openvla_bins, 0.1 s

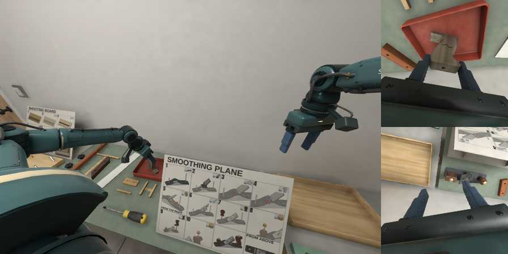R 337 64 409, 1 86 52, -99 9 -13, 71. L -218 167 684, 22 66 72, -78 -33 54, 56. Base. Camera 598, 0 -85 -53

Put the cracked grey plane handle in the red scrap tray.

128 128 128 128 128 128 164 128 128 128 128 128 128 163 128 128 128
